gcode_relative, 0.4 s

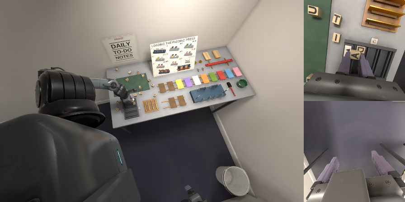R 275 -281 1001, 0 0 -100, 0 -100 0, 94. L 167 457 864, 20 -3 -98, -18 -98 0, 25. Base. Head 66 69. Camera 183 51 1784, 15 33 -93, 91 -41 0

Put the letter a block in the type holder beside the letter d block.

T2 G91 G1 X-9.4 Y-12.7 Z-0.7 A0.1 B0.2 C-0.3 S13.7
